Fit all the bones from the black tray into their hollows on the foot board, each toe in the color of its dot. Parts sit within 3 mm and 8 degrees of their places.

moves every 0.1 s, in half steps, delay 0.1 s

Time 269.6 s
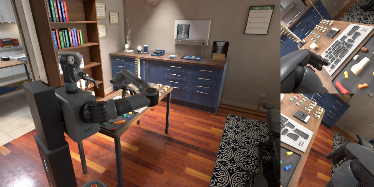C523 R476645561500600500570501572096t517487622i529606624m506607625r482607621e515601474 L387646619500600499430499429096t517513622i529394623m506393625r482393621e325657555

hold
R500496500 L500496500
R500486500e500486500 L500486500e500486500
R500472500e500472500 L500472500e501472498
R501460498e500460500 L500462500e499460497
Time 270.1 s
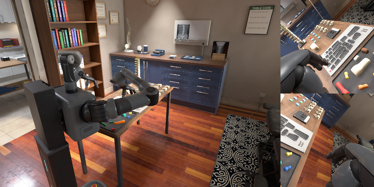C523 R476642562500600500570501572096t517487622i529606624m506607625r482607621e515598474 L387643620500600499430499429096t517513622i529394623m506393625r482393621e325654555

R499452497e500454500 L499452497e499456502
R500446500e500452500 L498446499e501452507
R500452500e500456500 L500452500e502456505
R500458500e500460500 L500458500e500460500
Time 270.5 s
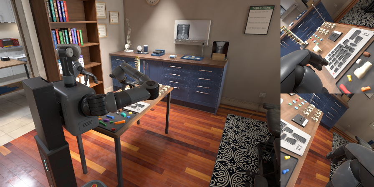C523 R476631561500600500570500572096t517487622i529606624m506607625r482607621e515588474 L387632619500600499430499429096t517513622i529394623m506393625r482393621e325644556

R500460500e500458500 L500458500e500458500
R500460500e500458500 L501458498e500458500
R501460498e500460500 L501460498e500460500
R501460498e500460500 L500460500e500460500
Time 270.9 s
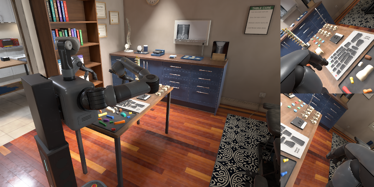C523 R476622561500600500570500572096t517487622i529606624m506607625r482607621e515579474 L387623619500600499430499429096t517513622i529394623m506393625r482393621e325635556

R500462500e500460500 L500462500e501460498
R500458500e500458500 L500458500e500458500
R500458500e500460500 L500458500e500458500
R500458500e500458500 L500458500e500458500
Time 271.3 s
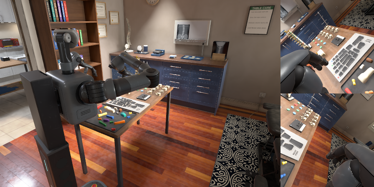C523 R476613561500600500570500572096t517487622i529606623m506607625r482607621e515570474 L387614619500600499430499429096t517513622i529394623m506393625r482393621e325626556

R500466500e500462500 L500466500e498462495
R500476500e500470500 L500476500e498468490
Re500482500
hold
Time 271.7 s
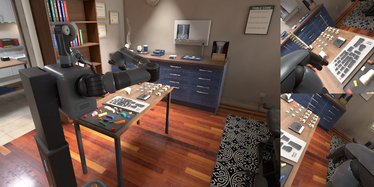C523 R476608561500600500570501572096t517487622i529606623m506607625r482607621e515564474 L387609619500600499430499429096t517513622i529394623m506393625r482393621e325620555

R500498500 L500500500
hold
hold
hold
B493500500
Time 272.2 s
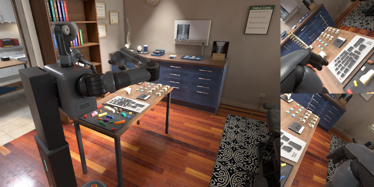C523 R476608561500600500570501572096t517487622i529606623m506607625r482607621e515564474 L387609619500600499430499429096t517513622i529394623m506393625r482393621e325620555

B479500500
B463500499
B452500499
B446500499
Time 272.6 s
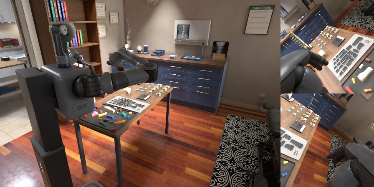C523 R469609555499600499570501572096t517487622i529606623m506607625r482607621e505564464 L381610613499600499430498429096t517513622i529394623m506393625r482393621e315620545

B446500499
B451500498
B460500498
B475500499
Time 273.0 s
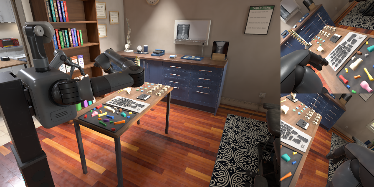C523 R452608537500600500570500572096t517487622i529606623m506607625r482607621e490564448 L364608595500600500430500429096t517513622i529394623m506393625r482393621e301620530

B491500499
B501500494
B505500485
B507500475
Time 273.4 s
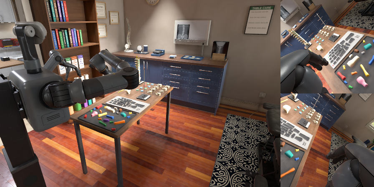C523 R451608533500600500571500571096t517487622i529606623m506607625r482607621e489564445 L363609593500600499429500430096t517513622i529394623m506393625r482393621e301620530

R502500496 L504498497 B508500465
B510500456
R503498495 B512499448
B515499441
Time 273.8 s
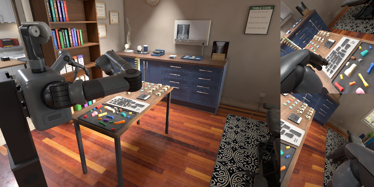C523 R464608526500600500578500562096t517487622i529606623m506607625r482607621e493564432 L383609595500600499421499438096t517513622i529394623m506393625r482393621e317620541

B517499435
L504500500 B518499430
B519499424
B520499421
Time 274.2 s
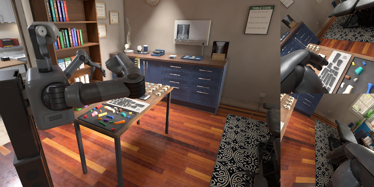C523 R486608510500600500589501546096t517487622i529606623m506607625r482607621e495564411 L421609594499600499411499455096t517513622i529394623m506393625r482393621e345620555

B520498419
R501500498 B520498418
B520498420
B520498422
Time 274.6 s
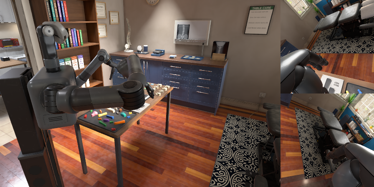C523 R507608485499600500597501523096t517487622i529606623m506607625r482607621e491564387 L464609582499600500402499478096t517513622i529394623m506393625r482393621e381620562

B520498423
B518499428
B517499435
B515499439
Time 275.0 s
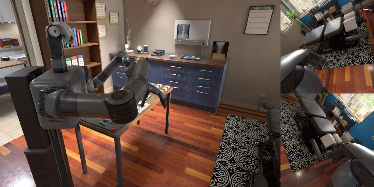C523 R520608458499600500600501500096t517487622i529606623m506607625r482607621e483564366 L500609562499600500400499500096t517513622i529394623m506393625r482393621e414620562

B514499446
B512499454
R499500502 L497500501 B509499463
B507499472
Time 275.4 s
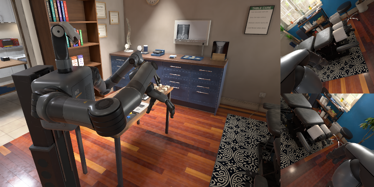C523 R526608437499600500599501484096t517487622i529606623m506607625r482607621e475564354 L523609543499600500401499516096t517513622i529394623m506393625r482393621e435620557

L496498505 B505499482
R496498503 B502499491
R498498504 L496500503 B502499498
B507499500
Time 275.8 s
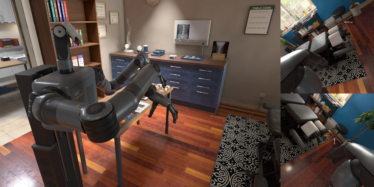C523 R527608431499600500598501480096t517487622i529606623m506607625r482607621e474564351 L528609537499600500402499521096t517513622i529394623m506393625r482393621e441620556

B514499501
B521500501
B528500502
B534500503
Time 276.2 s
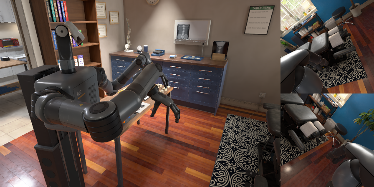C523 R533608430500600500598500479096t517487622i529606623m506607625r482607621e482564349 L535609536499600500402500521096t517513622i529394623m506393625r482393621e449620554

B539500503
B544500503
B550500503
B555500502
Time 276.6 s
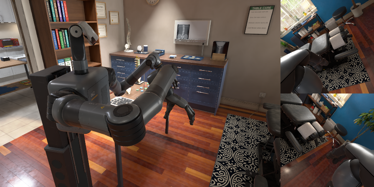C523 R550608426500600500598500479096t517487622i529606623m506607625r482607621e500564345 L552609532499600500402499521096t517513622i529394623m506393625r482393621e468620550

B560500502
B563500502
B566500502
B569501502
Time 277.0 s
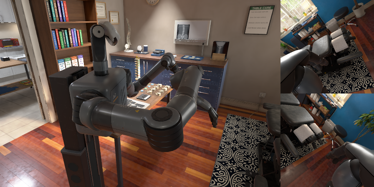C523 R577608420500600500598500479096t517487622i529606623m506607625r482607621e527564340 L578609526499600500402499521096t517513622i529394623m506393625r482393621e494620544

B570501502
B571501501
B573500499
B572500499
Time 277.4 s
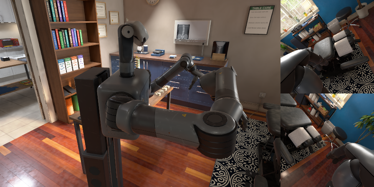C523 R607608415500600500598500480096t517487622i529606623m506607625r482607621e558564333 L608609521499600500402499521096t517513622i529394623m506393625r482393621e524620538

B572500499
B571500500
B568500500
B567500500
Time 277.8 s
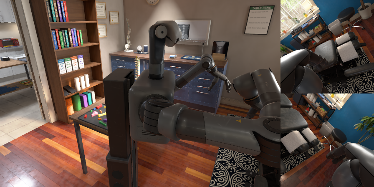C523 R637608408499600500598501480096t517487622i529606623m506607625r482607621e588564327 L639609514499600500402499521096t517513622i529394623m506393625r482393621e555620531

B564500500
B560500500
B556500500
B551500500
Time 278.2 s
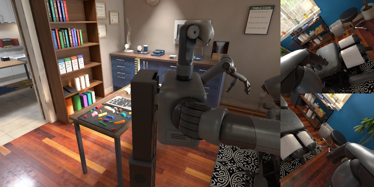C523 R664608402499600500598501480096t517487622i529606623m506607625r482607621e614564322 L666609508499600500402499521096t517513622i529394623m506393625r482393621e581620526

B546500500
B541500500
L497498501 B535500500
B529500500
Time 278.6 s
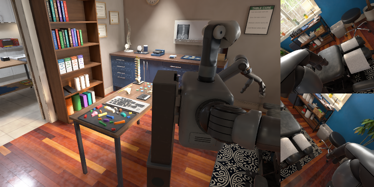C523 R683608398499600500598501480096t517487622i529606623m506607625r482607621e631564318 L685609504499600500402499521096t517513622i529394623m506393625r482393621e598620522

B522500500
B515500500
B509500500
hold
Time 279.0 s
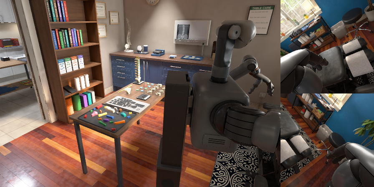C523 R692608397499600500598501480096t517487622i529606623m506607625r482607621e639564316 L693609503499600500402499521096t517513622i529394623m506393625r482393621e605620521

B502500503
B504500509
B507500517
B510501523
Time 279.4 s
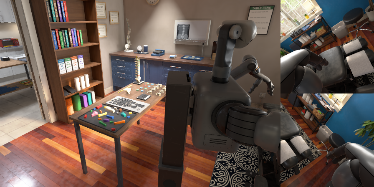C523 R693608398500600500598500482096t517487622i529606623m506607625r482607621e643564318 L692608504499600500402499519096t517513622i529394623m506393625r482393621e604620521

R504502502 B513501529
L501502503 B515501535
R501500503 L499500502 B517501540
B520501545
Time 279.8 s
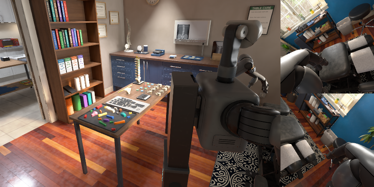C523 R700608409499600500600501491096t517487622i529606623m506607625r482607621e658564325 L689609515499600500400499510096t517513622i529394623m506393625r482393621e599620524

L499500502 B522501550
B524502554
B526502559
R499500502 L499500502 B528502562
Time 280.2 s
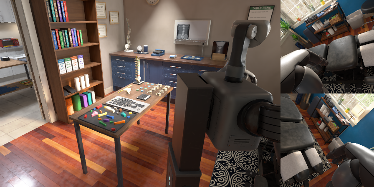C523 R709608429500600500600500507096t517487622i529606623m506607625r482607621e682564341 L681609532499600500400499494096t517513622i529394623m506393625r482393621e591620526

B530502565
B532502571
B533503574
R501500503 B534503577
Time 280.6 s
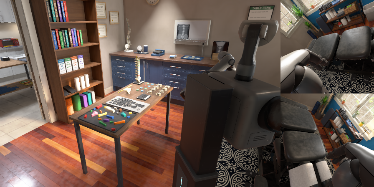C523 R715608457499600500596501527096t517487622i529606623m506607625r482607621e709564365 L668609551499600500404499474096t517513622i529394623m506393625r482393621e580620527

R498500504 B535503578
L497500501 B536503579
B536503581
B537503583
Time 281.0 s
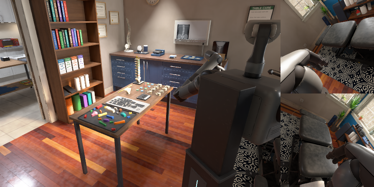C523 R716608491500600500587501550096t517487622i529606623m506607625r482607621e732564400 L646609571499600499413499451096t517513622i529394623m506393625r482393621e567620526

B537504584
B539504584
B539503582
L503524535 B538503581
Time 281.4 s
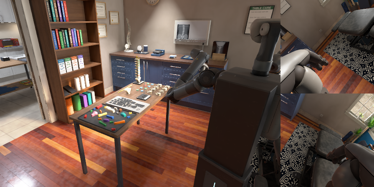C523 R707606521500600501571499570096t517487622i529606623m506607625r482607621e745564444 L619606580500600501428500430096t517513622i529394623m506393625r482393621e555620521

B537503583
B536504585
B535504586
B533503578
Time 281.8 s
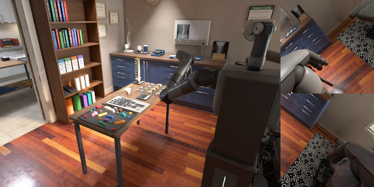C523 R685608559501600498551501586096t517487622i529606623m506607625r482607621e751564483 L585611595501600498449499414096t517513622i529394623m506393625r482393621e544620513

B532503570
B531503568
L531482477503500504500 B529503567
B528503563
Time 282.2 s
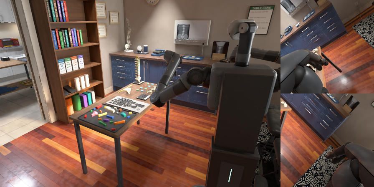C523 R671608576500600500530500595096t517487622i529606623m506607625r482607621e750564515 L566608589500600500469500405096t517513622i529394623m506393625r482393621e537620505

B528503563
B526503558
B524502549
B521502542
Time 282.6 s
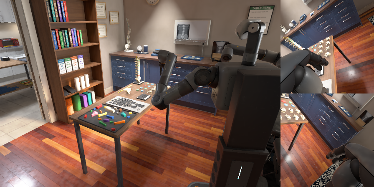C523 R649607591500600500512500599096t517487622i529606623m506607625r482607621e735565549 L544608584500600500488500401096t517513622i529394623m506393625r482393621e532619497

R510504503 B518502537
B515502533
L536476473 B512502528
R530492484 B509502523
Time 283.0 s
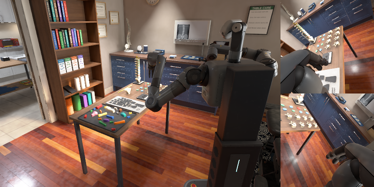C523 R632608602501600499500501600096t517487622i529606623m506607625r482607621e731564563 L528610582501600499499499400096t517513622i529394623m506393625r482393621e530620492

B507501518
L494510517 B506501512
B504501508
B502501505
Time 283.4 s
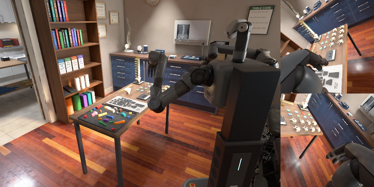C523 R629608603500600500496500600096t517487622i529606623m506607625r482607621e726564570 L526608578500600500504500400096t517513622i529394623m506393625r482393621e530620490

R511500496 B502501507
B504501512
B506502519
B509502523
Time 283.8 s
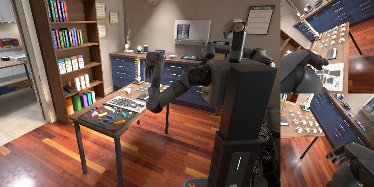C523 R627607603500600500493500600096t517487622i529606623m506607625r482607621e724564574 L524608576500600500507500400096t517513622i529394623m506393625r482393621e529619488

R491506509 L492508507 B513502527
B515502530
B517502533
B519502538
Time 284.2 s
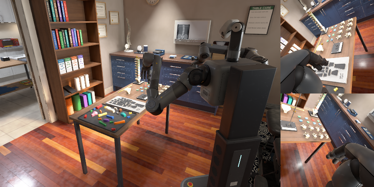C523 R611608608501600500483501599096t517487622i529606623m506607625r482607621e712564588 L512609570501600499517499401096t517513622i529394623m506393625r482393621e528620481

B522502543
L501502503 B524502547
B526502551
B527502553
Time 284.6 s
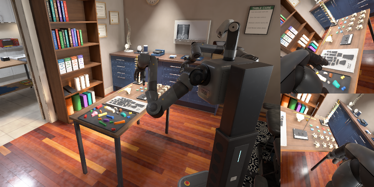C523 R590608610500600500467500594096t517487622i529606623m506607625r482607621e690564609 L499608557500600500533500406096t517513622i529394623m506393625r482393621e528620472

R501500498 B528502555
B530502559
B531502563
B532502566
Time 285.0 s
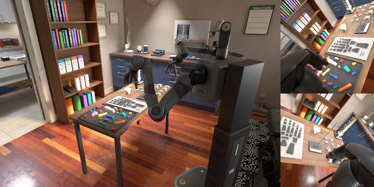C523 R562608610500600499448501586096t517487622i529606623m506607625r482607621e659564628 L484608539500600499551499414096t517513622i529394623m506393625r482393621e531620461

L499502493 B534502570
B534502573
B535502575
R500498482 B535502576
